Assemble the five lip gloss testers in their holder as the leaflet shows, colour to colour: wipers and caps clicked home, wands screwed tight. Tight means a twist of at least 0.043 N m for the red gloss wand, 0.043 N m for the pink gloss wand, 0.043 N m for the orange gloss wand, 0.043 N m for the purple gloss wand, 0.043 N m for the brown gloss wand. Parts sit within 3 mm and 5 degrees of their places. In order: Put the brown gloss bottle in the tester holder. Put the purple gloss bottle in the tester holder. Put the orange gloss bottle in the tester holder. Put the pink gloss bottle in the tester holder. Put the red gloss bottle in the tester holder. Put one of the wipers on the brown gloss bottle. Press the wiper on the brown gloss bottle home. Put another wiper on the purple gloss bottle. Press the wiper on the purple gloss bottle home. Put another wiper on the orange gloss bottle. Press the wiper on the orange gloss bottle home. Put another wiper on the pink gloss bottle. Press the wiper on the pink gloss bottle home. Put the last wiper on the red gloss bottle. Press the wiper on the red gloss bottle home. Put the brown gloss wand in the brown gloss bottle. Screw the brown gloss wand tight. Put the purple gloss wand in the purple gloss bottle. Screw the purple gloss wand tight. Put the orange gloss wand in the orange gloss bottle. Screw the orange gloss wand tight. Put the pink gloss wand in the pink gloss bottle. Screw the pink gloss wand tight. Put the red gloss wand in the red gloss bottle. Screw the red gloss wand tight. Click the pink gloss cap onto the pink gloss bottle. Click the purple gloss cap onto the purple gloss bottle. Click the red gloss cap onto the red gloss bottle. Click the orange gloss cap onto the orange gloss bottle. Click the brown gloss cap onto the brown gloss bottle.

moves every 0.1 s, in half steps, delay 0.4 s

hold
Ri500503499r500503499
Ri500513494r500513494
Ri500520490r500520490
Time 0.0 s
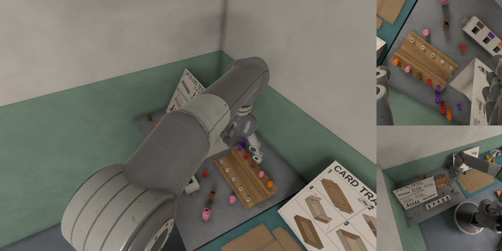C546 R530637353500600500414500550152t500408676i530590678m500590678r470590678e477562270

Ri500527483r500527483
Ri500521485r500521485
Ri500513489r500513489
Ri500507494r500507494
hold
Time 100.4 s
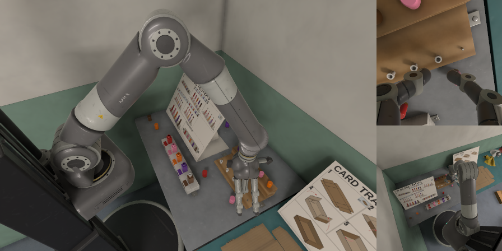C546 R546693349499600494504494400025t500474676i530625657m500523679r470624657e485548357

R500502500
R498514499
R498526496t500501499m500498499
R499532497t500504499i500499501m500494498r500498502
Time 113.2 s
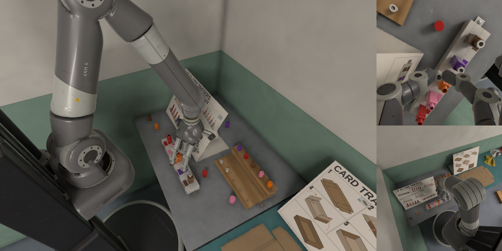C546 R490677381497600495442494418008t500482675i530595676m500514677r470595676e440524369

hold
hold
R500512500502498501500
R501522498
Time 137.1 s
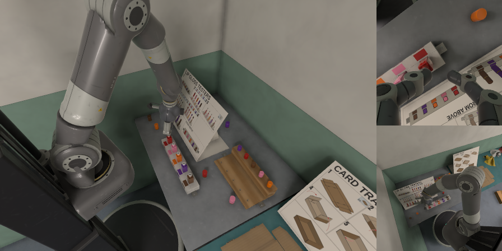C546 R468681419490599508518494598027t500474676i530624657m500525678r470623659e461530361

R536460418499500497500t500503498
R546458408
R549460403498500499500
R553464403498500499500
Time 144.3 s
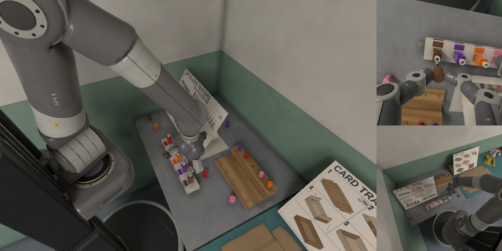C546 R493667357497600505448494585014t500479675i530595676m500516677r470594676e443518326

R500540500
R497530501
R498524499
R500520500
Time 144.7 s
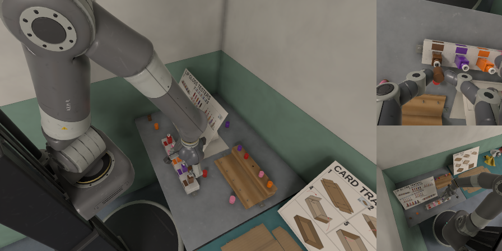C546 R493677357496600505448494585014t500479675i530595676m500516677r470594676e454523324

R500518500
R500516500
R500510500
hold
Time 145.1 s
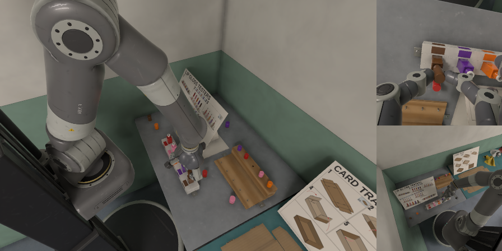C546 R493682357497600505448494585013t500481675i530595676m500517677r470594676e459525325

hold
R500494500
R502488501
R500480500
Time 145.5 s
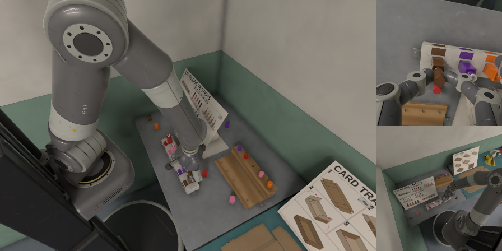C546 R493684357497600505448494585013t500480675i530595676m500517677r470594676e461526325

R500474500
R500470500
R500466500
R500464500
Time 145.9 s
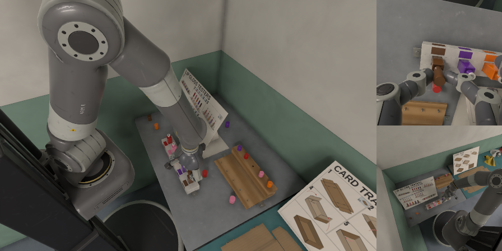C546 R493681357497600505448494585013t500480675i530595676m500517677r470594676e459525325

R501464498
R501466498505500503500
R502472497511500505500
R502484497509500504500
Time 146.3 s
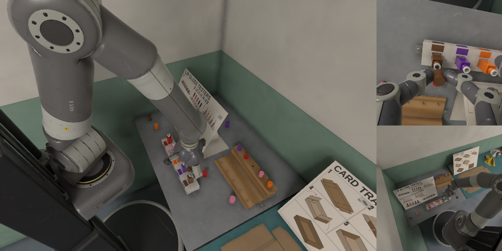C546 R493674357497600505448494585013t500480675i530595676m500517677r470594676e451521325

hold
hold
hold
hold
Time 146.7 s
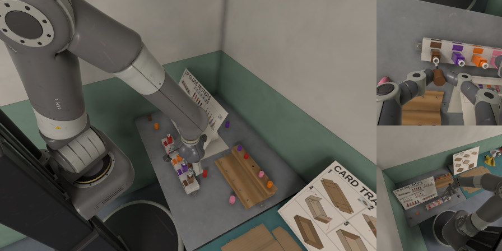C546 R493668357495599510448489585013t500480675i530595676m500517677r470594676e445520323

hold
R500506500496500502500
R500514500493500503500
R500518500
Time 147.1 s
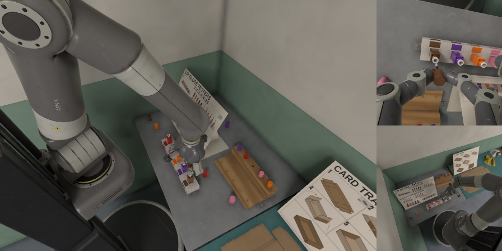C546 R493668357495599511448488584013t500480675i530595676m500517677r470594676e445520323

R499516502
R497510501
hold
hold
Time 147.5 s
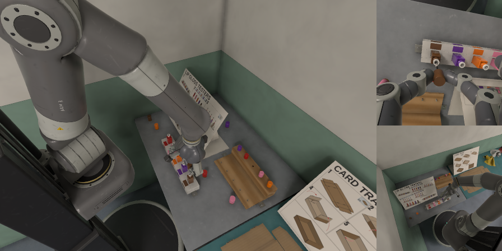C546 R493671357493599508448490585013t500480675i530595676m500517677r470594676e449521323

hold
R500508500
R500518500
R500528500
R500532500
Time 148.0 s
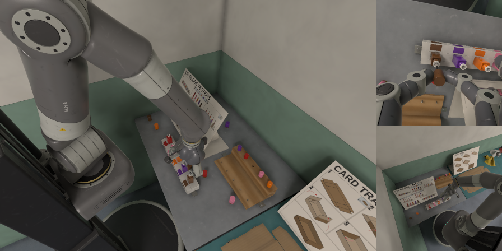C546 R493672357493599508448490585013t500480675i530595676m500517677r470594676e450521323

R500530500
R500526500
R499522502
R500520500
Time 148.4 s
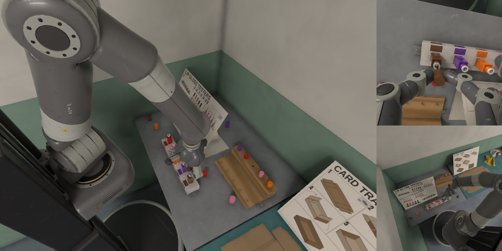C546 R493677357493599508448490585013t500480675i530595676m500517677r470594676e456524322

R500520500
R500518500
hold
hold
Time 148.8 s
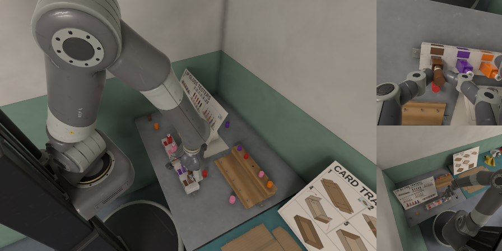C546 R493682357493599508448490585013t500480675i530595676m500517677r470594676e461527322

hold
R500502500
Rt500506498m500490497
R500500500t500502499m500497499
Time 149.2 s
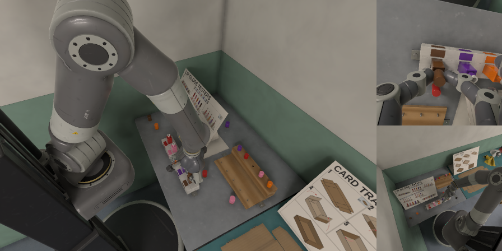C546 R493685357493599508448490585013t500480675i530595676m500517677r470594676e464528323

Rt500499500m500501500
R500500500t500498500m500502500
Rt500497500m500503500
Rt500496500m500504500
Rt500493500i500515492m500506500r500514493
Rt500495500i500517491m500505500r500520489
R500496500498500499500i500516490
R500486500496500495500i500515489r500514490
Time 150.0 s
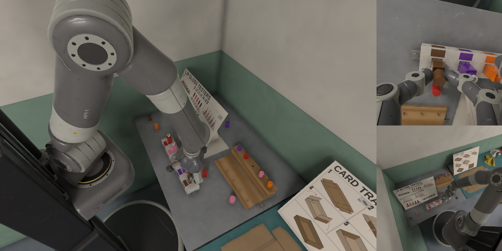C546 R493685357493600508448490585019t500477675i530595676m500520678r470594676e463528323

R499486502496500495500t500504500i500514489m500496500r500513490
R499492502498500496500
hold
Rt500504500m500496500
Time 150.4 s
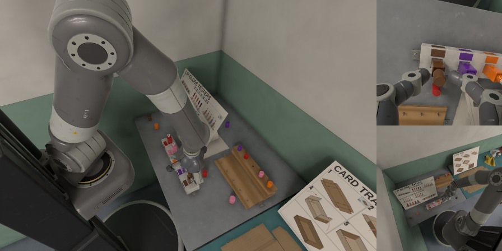C546 R493684357494600507448491585030t500472675i530612667m500525678r470613666e462527324

Ri500501499m500496500
Rt500504500m500496500
Rt500504500m500496500
Rt500501500m500498499
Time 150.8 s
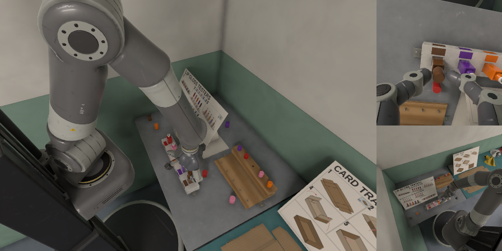C546 R493683357497600505448494585022t500476675i530624658m500521678r470624657e460526325

Rt500504499i500496504m500491497r500497503
Rt500508497i500493506m500485494r500493506
Rt500510496i500493506m500484493r500493506
Rt500511496i500492506m500484494r500492506
Rt500511496i500492506r500492506
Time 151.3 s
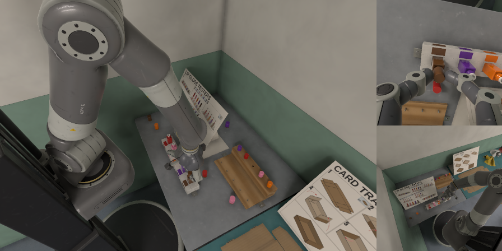C546 R493683357497600505448494585016t500479676i530625657m500518678r470624657e460526325

Ri500492506r500492506
Ri500492505r500492505
Ri500492505r500492505
R500502500i500493504r500492505
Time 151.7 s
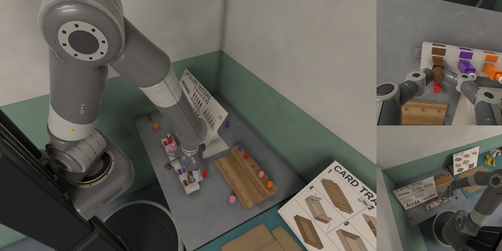C546 R493683357497600505448494585014t500480675i530616664m500516677r470615664e460526325

R500506500i500493504r500492505
hold
R500504500i500495502r500497501
hold
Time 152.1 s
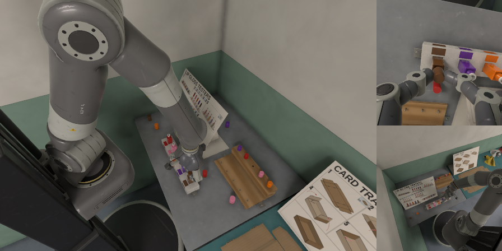C546 R493683357497600505448494585014t500480675i530605672m500516677r470604672e460526325

Ri500496501r500499500
R500504500500504500500i500496501r500497501
R500504500500528500500
R500504500500556500500
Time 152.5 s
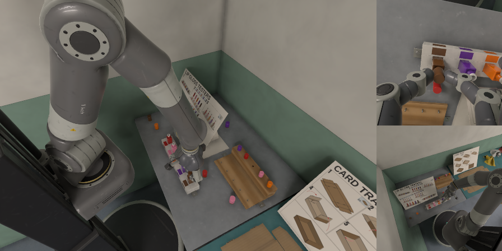C546 R493683357497600505448494585013t500480675i530598675m500517677r470598675e460526326

R500504500500582500500
R497504501500600500500
R497504501500606500500
R500504500500608500500
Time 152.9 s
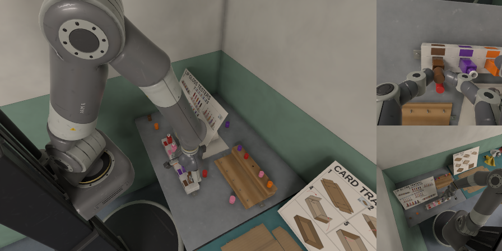C546 R493683357498600506467494594013t500480675i530594676m500517677r470596676e460525328

R498504499500608500500
R497502501500608500500
R499502502500608500500
R500504500500608500500
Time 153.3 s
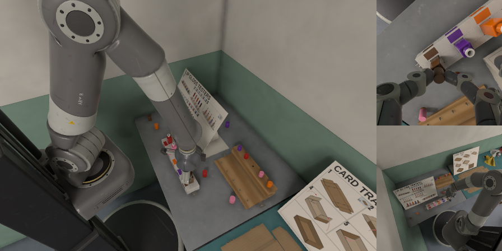C546 R493683357503600506543494590013t500480675i530594676m500517677r470596676e457523336

R500504500500610500500
R497502501500608500500
R499502502500608500500
R500502500500608500500e495506543
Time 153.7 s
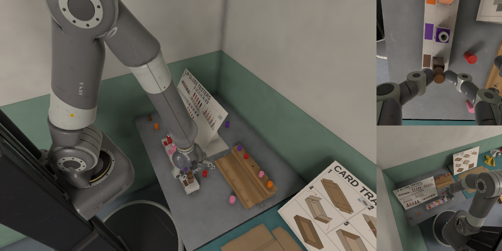C546 R493683357506600502595494530013t500480675i530594676m500517677r470596676e454523346

R500502500500608500500
R500502500500608500500
R499502502499608502500
R500502500499608502500
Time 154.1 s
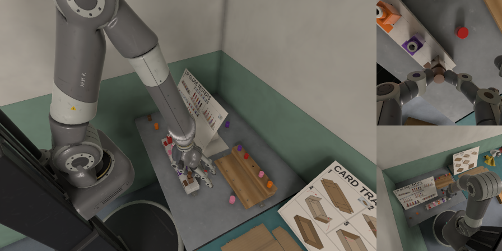C546 R493683357506600497586494450013t500480675i530594676m500517677r470596676e451523355

R502502501498608499500
R500502500498606499500
R500502500500606500500
R503502499500606500500e499516533
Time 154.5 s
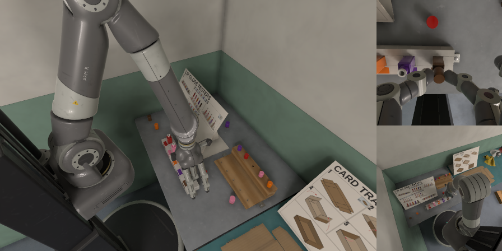C546 R493683357501600494522494403013t500480675i530594676m500517677r470596676e450525365

R503502499500594500500
R500502500500574500500
R500502500500542500500
R500500500500514500500
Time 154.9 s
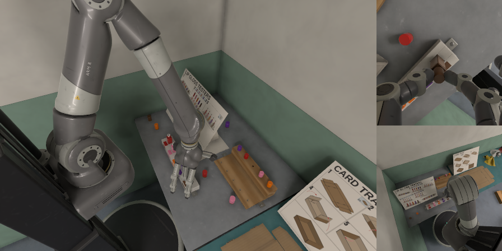C546 R493683357496600495444494418013t500480675i530594676m500517678r470596676e449528374

R500500500500502500500
hold
Rt500508497m500487495r500499500
Rt500503499m500495498
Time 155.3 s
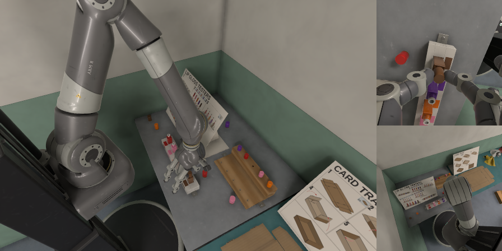C546 R493683357495600497418494443013t500480675i530594676m500517678r470596676e448530378

R500500500500498500500t500499500m500501500r500501500
R500498500500488500500t500498500m500502500r500501500
R500496500500474500500t500497500m500503500
R498494499500438500500t500496500m500503500
R498494499500404500500t500496500i500504498m500504500r500503498
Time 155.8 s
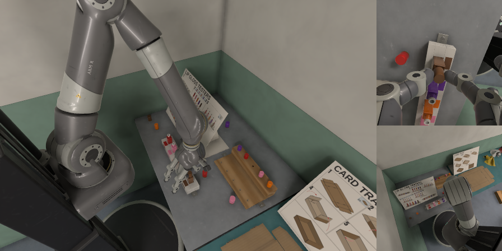C546 R493683357495600496418494443015t500479675i530594676m500518678r470595676e448530378

R499494502500388500500i500514493r500516491
R499494502500384500500i500522488m500503500r500520489
R498496499500384500500i500518489r500519488
R498500499500386500500i500513491r500513490
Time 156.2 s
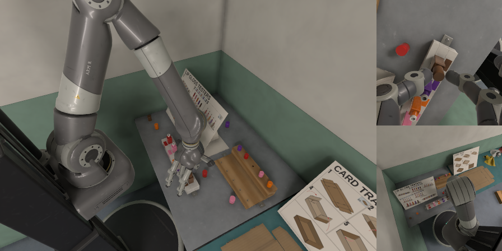C546 R493682357497600495452494412023t500475675i530595676m500522678r470596675e448528373

R498500499500386500500i500510492r500508493
R500500500500386500500r500505495
R500500500500386500500i500505496r500503497
R498500499500386500500
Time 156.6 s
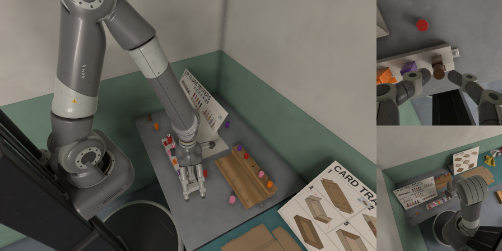C546 R493682357503600494538494408027t500474675i530617663m500524678r470619662e448524363

R499500497501386503500
R501498498501390503500
R501498498500392500500
R499500497500392500500
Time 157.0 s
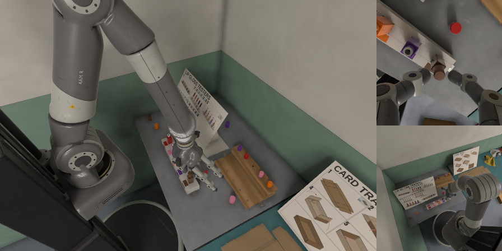C546 R493682357506600498596493472027t500474675i530625657m500524678r470624657e449522353

R498502499502390501500r500501500
R501502498502390501500
R503502499500390500500
R502504501500388500500
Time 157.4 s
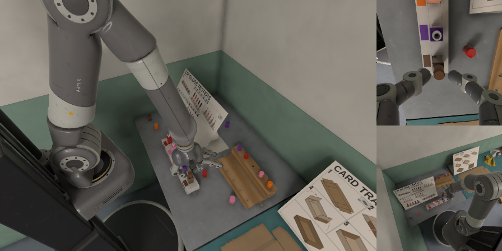C546 R493682357505600503584494554027t500474675i530625657m500524678r470624657e452522344

R500506500500396500500t500501500i500499501m500497499r500499501
R501508498502414501500t500505499i500495504m500491498r500497503
R503504499500444500500t500504500i500500499m500496500r500499500
R500502500500478500500t500503501i500501499m500497501r500501499
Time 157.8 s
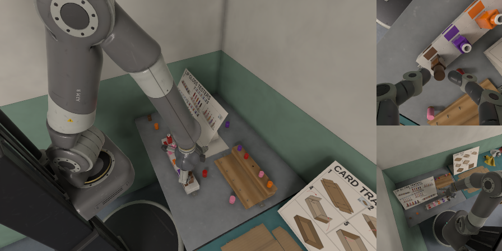C546 R493682357501600506514494599027t500474675i530625657m500524678r470625657e456523334

R499500502500496500500t500503501m500498501r500502498
Rt500504501m500496501
Rt500505500m500495500
Rt500503499i500499501m500495498r500499501
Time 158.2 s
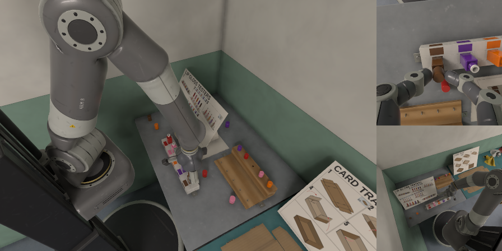C546 R493683357498600506469494595019t500477675i530623658m500519678r470623658e459525330

Rt500506497i500494505m500488495r500493506
Rt500510495i500493506m500482492
R500502500500520500500i500492506m500483493r500492506
R498502499500550500500t500512496i500492506m500482493r500492506
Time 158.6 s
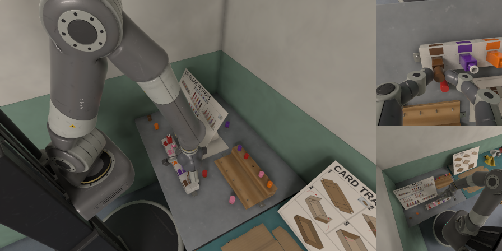C546 R493683357498600506470494595015t500479676i530624657m500518679r470625657e459525330

R497502501500578500500i500492506r500492506
R499502502500598500500t500511496i500492505r500492505
R500502500500608500500i500492505r500492505
R498502499500610500500i500492505r500492505
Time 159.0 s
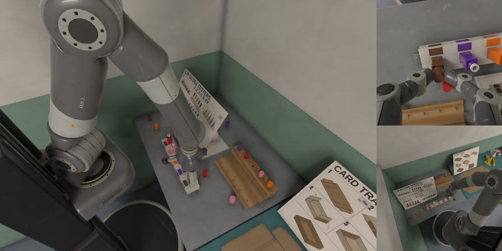C546 R493683357499600506487494599013t500480675i530615664m500517678r470615664e458524332

R497500501500610500500i500492505r500492505
R499502502500612500500i500492504r500492504
R499502502500612500500
R499502502500610500500i500495502r500496502
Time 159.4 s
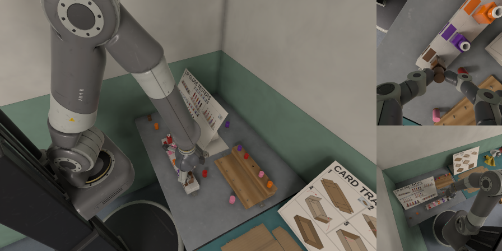C546 R493683357504600505562494578013t500480675i530606671m500517678r470605671e455523340

R499502502500610500500i500496502r500496501
R499502502499610502500
R500502500499610502500
R502502501500610500500
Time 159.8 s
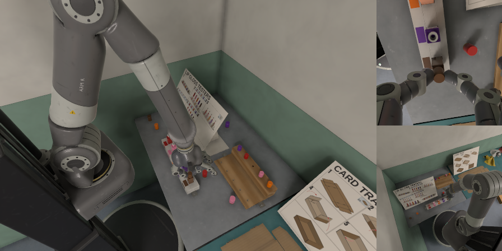C546 R493684357506600501600494504013t500480675i530597675m500517678r470597675e452523350

R499502502500610500500e494510544
R499502502500612500500
R502502501500610500500
R502502501499610502500
